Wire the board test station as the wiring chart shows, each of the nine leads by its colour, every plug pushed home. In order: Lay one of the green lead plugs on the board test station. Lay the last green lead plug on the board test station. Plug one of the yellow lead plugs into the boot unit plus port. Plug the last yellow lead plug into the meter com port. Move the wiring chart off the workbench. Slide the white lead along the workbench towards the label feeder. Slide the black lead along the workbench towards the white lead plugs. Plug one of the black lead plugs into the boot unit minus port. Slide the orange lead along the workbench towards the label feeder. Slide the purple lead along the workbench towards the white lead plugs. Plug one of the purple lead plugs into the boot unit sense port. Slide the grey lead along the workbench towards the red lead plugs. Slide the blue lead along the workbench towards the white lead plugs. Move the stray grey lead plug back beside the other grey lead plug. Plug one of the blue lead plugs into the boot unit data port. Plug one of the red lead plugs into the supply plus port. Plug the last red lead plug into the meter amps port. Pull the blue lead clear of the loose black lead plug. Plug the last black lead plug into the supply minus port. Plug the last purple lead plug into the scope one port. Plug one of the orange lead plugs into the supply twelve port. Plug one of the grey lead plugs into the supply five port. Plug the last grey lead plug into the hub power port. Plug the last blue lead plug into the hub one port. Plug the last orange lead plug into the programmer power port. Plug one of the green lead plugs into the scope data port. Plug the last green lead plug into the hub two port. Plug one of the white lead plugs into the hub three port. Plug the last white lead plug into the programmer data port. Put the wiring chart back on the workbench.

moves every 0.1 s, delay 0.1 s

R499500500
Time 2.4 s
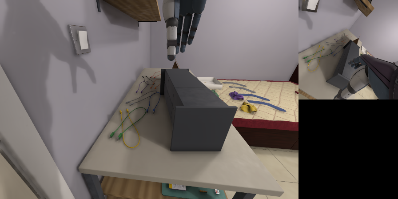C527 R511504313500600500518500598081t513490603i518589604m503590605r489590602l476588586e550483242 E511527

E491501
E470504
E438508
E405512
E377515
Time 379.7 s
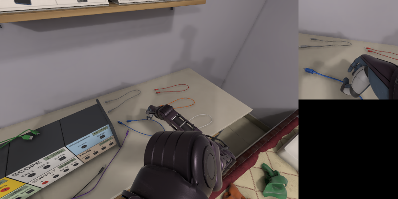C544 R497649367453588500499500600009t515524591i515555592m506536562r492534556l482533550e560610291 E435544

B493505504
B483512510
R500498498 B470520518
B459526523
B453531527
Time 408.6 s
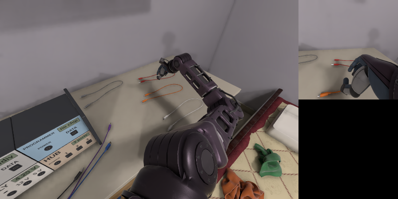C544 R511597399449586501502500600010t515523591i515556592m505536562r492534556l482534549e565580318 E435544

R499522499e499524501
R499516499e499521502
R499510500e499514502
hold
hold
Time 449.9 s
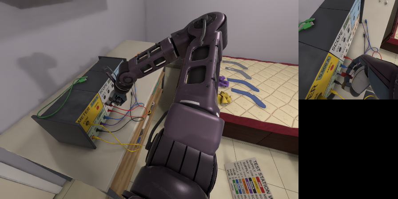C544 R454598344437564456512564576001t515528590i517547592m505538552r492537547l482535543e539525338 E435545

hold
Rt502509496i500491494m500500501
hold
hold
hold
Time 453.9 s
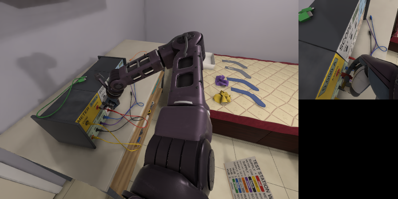C544 R444607345438565456514564575002t515528591i516546592m505538553r492537547l482535543e530537343 E435544

R497500500499501497500t504519488i504483487
R494499501499502494500
R492498501498503492500
R490498500499504493500
R491500500499504495500
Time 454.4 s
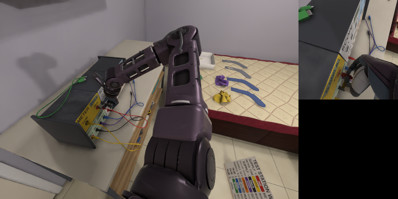C544 R443607346441568457519564574002t514528591i516547592m505538553r492537547l482535543e524532343 E435544

R490499500499503497500
R489499500
R488499500
R488499501
R490499501
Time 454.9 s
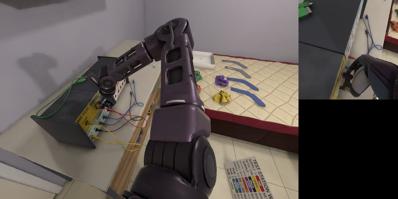C544 R440607346443570458526564572000t513529590i515547592m505538553r492537547l482535543e518529343 E435544

R492499500t505517491
hold
hold
R495499500t503509496i502490494
R498499499t501500500i500499500
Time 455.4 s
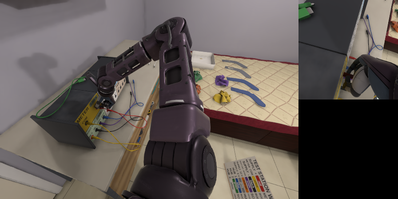C544 R440607346443570458526564572000t513530589i515548593m505538553r492537547l482535543e517529343 E435544

R499499499t500498500i500502500
Rt500495501i499504500
R499500498t500490501i499510499m500499502r500499501l500500501
Rt501493501i499510499m500499506r500497503l500498504
Rt501497500i499506499m500498506r500498505l500499504
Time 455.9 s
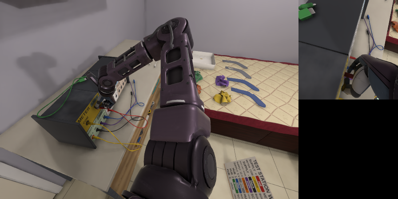C544 R440607345443570458526564572010t513523590i514555592m505537554r492536547l482535543e519529342 E435544

Ri500501500m500499506r500499503
Ri500499500m500500504r500500502l501499502
R502500500m500501503r500501503l501499503
hold
hold
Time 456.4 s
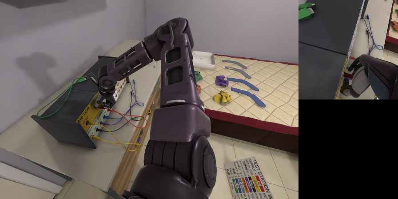C544 R441607346443570458526564572013t514522590i514558592m505536562r492535553l482533548e519529342 E435544

Rr500500501l500500501
hold
Rr500499501
R505495501t500501500i500498499r500499501
R515487505t501506498i501493497m500500499r500499500l500501499
R523481508t501502500i501497499m499500500r500499501l500501500
R526480508t501507498i501493498m500500498r500500499l500500499
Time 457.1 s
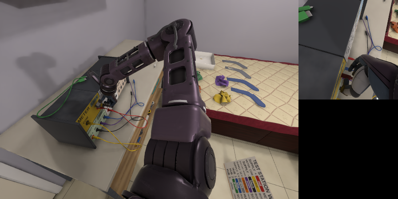C544 R444605347443570458526564572010t514523590i515555591m505537562r492534555l482533550e524530342 E435544

R520485506t500500501i500499501m500500501r500500501l500500501
R510492502t500505499i500495499m500500499r500501498l500500499
Rt500496502i499504502m500500502r500500501l500500501
hold
Rt500496501
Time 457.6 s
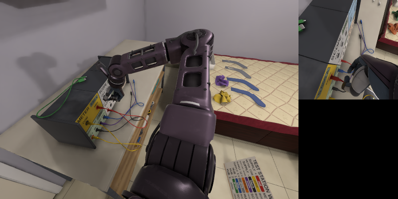C544 R451599350443570458526564572005t515527590i515552591m505537562r492534555l482533549e535534341 E435544

hold
hold
R499499499
R498499499
hold
hold
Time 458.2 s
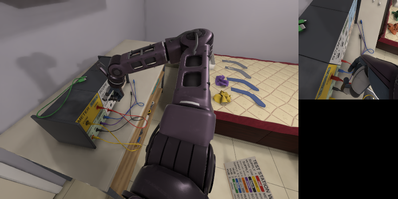C544 R451599350443570458526564572009t515524590i514555592m505537563r492534555l482533550e535534341 E435544

hold
R513505515504503499500
R525510530509506499500e516498494
R533513539512508499500e514489492
R534513540513509498500e509482492
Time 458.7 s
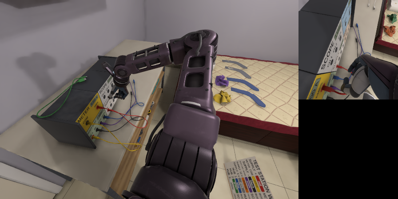C544 R457601358441573466530559575009t515524590i514555592m505537563r492534555l482533550e538535340 E435544

R534513540513510497500
R534514541514511497500
R533513540514511496500
R533513540514511495500
R533513540514512494500
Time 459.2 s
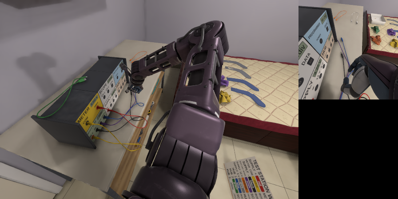C544 R474609379441581493545540580009t515524590i514555592m505537563r492534555l482533550e541529337 E435544

R533514540514512494500
R533514540514512494500
R532513540514512493500
R533513540513512493500
R532513540512511493500
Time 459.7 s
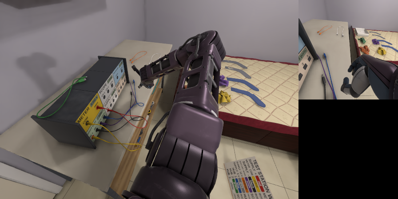C544 R492616402453585525565514575009t515524590i514555592m505537563r492534555l482533550e541538339 E435544

R532514539510510493500
R530513536509509494500
R521509524506506496500
R509503509503503498500
hold
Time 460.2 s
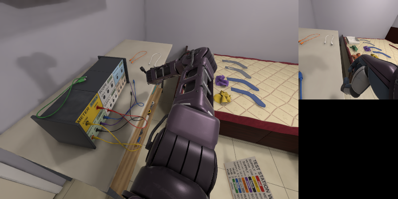C544 R504621417463584539574501568009t515524590i514555592m505537563r492534555l482533550e541547341 E435544

hold
hold
hold
B500499501
B497495511
B493487528
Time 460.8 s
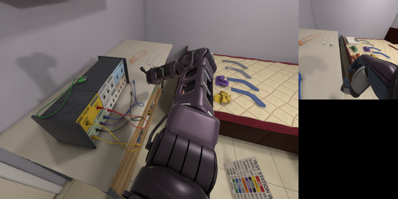C544 R504621417464584540574500567009t515524590i514555592m505537563r492534555l482533550e541548341 E435544

B488477545
R501501501 B485471556
B484470560
B486472556
B489478543
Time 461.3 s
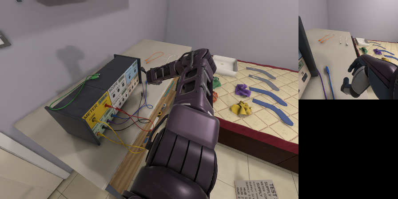C544 R504621417463584540574500567009t515524590i514555592m505537563r492534555l482533550e540548341 E435544

B494487525
hold
hold
hold
hold
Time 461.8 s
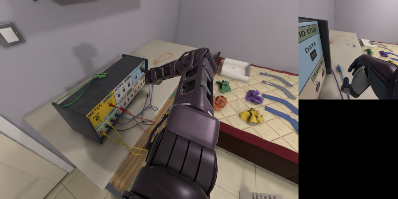C544 R504621417464584540574500567009t515524590i514555592m505537563r492534555l482533550e541548341 E435544

hold
hold
hold
hold
R500512499
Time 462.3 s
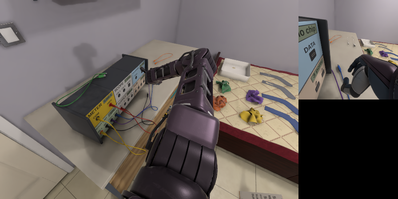C544 R504621417464584540574500567009t515524590i514555592m505537563r492534555l482533550e541548341 E435544

R500524500
R499530500
R499524499
R499514498
hold
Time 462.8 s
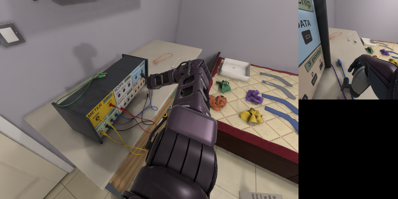C544 R504632417464584540574500567009t515524590i514555592m505537563r492534555l482533550e540558341 E435544

hold
hold
R493505507
R487511513
R487517512
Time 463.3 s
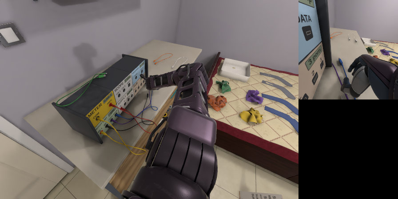C544 R502633419463584540574500567009t515524590i514555592m505537563r492534555l482533550e539560341 E435544

R491517507
R496515502
R499511500
R500506499
hold
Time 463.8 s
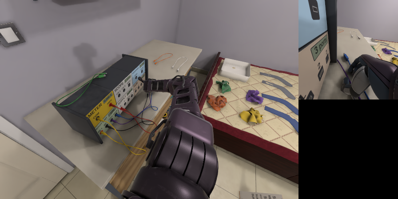C544 R500641422464584540574500567009t515524590i514555592m505537563r492534555l482533550e535573340 E435544

hold
hold
Rt500505500i501495500
hold
Ri501495500
Ri500495500
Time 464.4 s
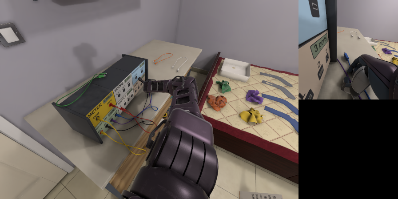C544 R500641422464584540574500567004t515527590i515552592m505537563r492534555l482533550e535573340 E435544

Ri500495500
Rt500496500i500495500
Ri501495499
Ri501495499
Ri501495499
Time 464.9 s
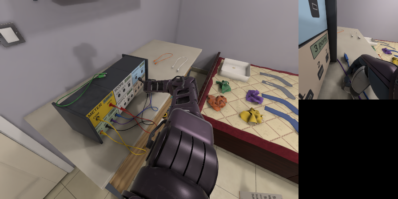C544 R500641422464584540574500567002t515527590i516545592m505537563r492534555l482533550e535573340 E435544

R500500499i500496499
R500501499t500501500i500499500
Rt500505499i500498499m500500498r500500499l500500499
R499501499i500498498m500500497r500500497l501500498
Rt500505499i500497498
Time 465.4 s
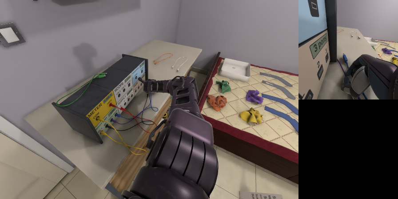C544 R500641422464584540574500567000t515526590i516541591m505537562r492534555l482533550e535573340 E435544

R499500499t500504499m500500497l501500498
Ri500497499r500500498l500500498
Rt500503499m500500497r500500498l500500498
hold
Rt500504499i500497498r499501499l500501499
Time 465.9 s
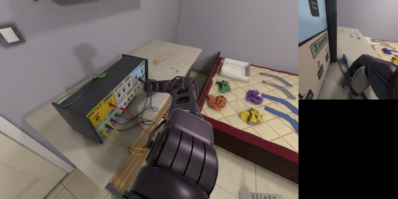C544 R500641422464584540574500567000t515530590i517539590m505537558r492534552l482533547e534574340 E435544

Rm500500499r499501499l500501499
hold
Rr500501499
hold
hold
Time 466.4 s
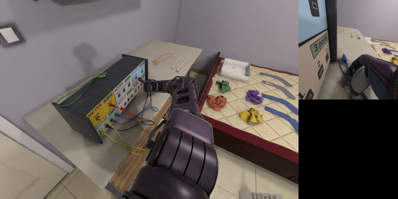C544 R500641422464584540574500567000t515530590i517539590m506537556r492535550l482534545e534574340 E435544

R502500498
R506500496
R512500494
R517500491
R523500487501499500500
R529500482
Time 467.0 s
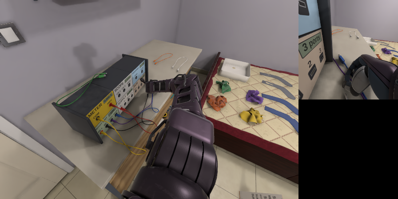C544 R505641419463584540574500567000t515530590i517539590m506537556r492535550l482534545e539567340 E435544

R530500475500498500500
R522500476
R510500485
hold
hold
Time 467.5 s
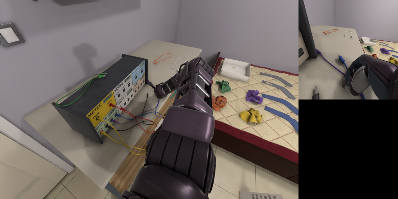C544 R515641411462583540573500569000t515531590i517539590m506537556r492535550l482534545e541555341 E435544

Rt500503499i500497499
hold
Ri500497498
R499499499t500501499i500501499m500500502r500500501l500500501
R499498499t500497500i499509501m500501503r500500503
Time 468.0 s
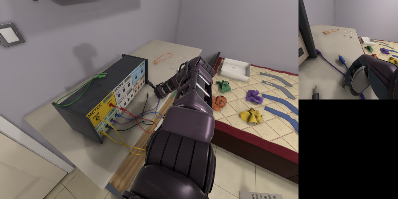C544 R515641411462584540573500569000t515530590i517539590m506537556r492535550l482534545e541555341 E435544

R499494499t500494501i498515501m500500504r500499505
R500488499t500494500i498514501m500501503l501498503
R500479499t500496500m500500502r500499503
R499472499m500500502
R499477499m500499502l500500501
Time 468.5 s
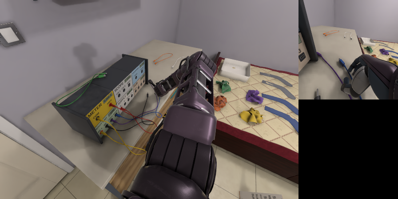C544 R515636410462584540573500569009t514525590i515555591m506537561r492534555l483532549e541551341 E435544

hold
hold
Rl500501501
R500499499
hold
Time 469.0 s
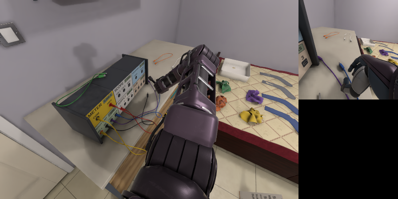C544 R515632410462584540573500569009t514524590i514555591m506536562r492534555l482533550e541546341 E435544

hold
hold
Re504505499
hold
Re507508498
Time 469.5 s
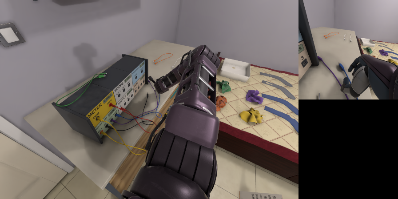C544 R515631410462584540573500569009t514524590i514555591m506536562r492534555l482533550e541546340 E435544

hold
Re507509498
hold
Re506507498
hold
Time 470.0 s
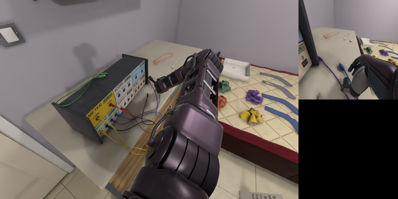C544 R515631410462584540573500569009t514524590i514555591m506536562r492534555l482533550e545548339 E435544

hold
hold
hold
R499499500
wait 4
Re505505499
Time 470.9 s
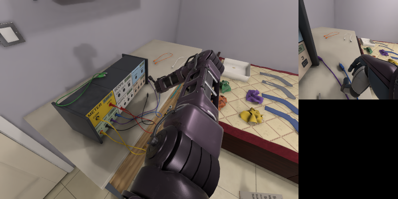C544 R515631411462584540573500569009t514524590i514555591m506536562r492534555l482533550e545549339 E435544

hold
hold
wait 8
R499500499
R498500500
R494499502500499500500
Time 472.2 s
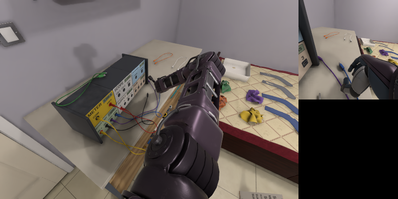C544 R515631411462584540573500569009t514524590i514555591m506536562r492534555l482533550e546550338 E435544

R489497504500497500500
R483496506501496499500
R479495508501495499500
R476495509501494499500
R475496509501494500500
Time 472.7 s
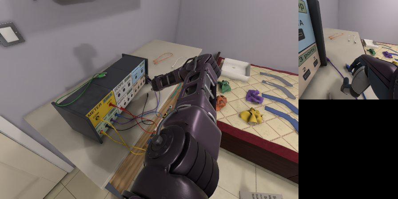C544 R506629414461584538567499574009t514524590i514555591m506536562r492534555l482533550e544553340 E435544

R476498508501494500500
R477499508501494500500
R480500508500495500500
R485502508500496501500e490511502
R492503508499498501500e493510501
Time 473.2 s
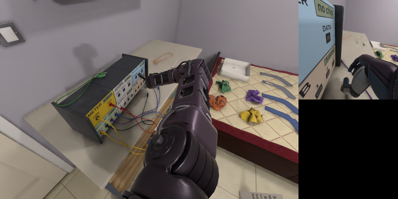C544 R496629418457584534561499580009t514524590i514555591m506536562r492534555l482533550e539558342 E435544

R500504508e495509500
R506504507e497507499
R512503507500501501500e500506498
R518503507
R521502507500502500500e504504497
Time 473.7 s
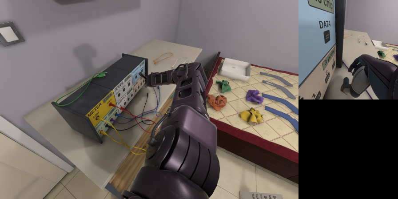C544 R499631422456583533561500579009t514524590i514555591m506536562r492534555l482533550e538560342 E435544

R521500506500503499500e517531488
R521501504499503499500e518532487
R526499504500504499500e519527487
R529495505e515514491
R517496502501503500500e507506496
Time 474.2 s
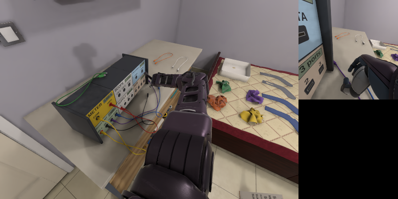C544 R509632425458584534564500577009t514524590i514555591m506536562r492534555l482533550e544569338 E435544

hold
hold
hold
hold
hold
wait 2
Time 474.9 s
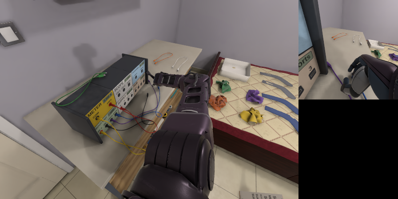C544 R510632425458584535564500576009t514524590i514555591m506536562r492534555l482533550e544569338 E435544

R499498498
hold
hold
R500499498
hold
hold
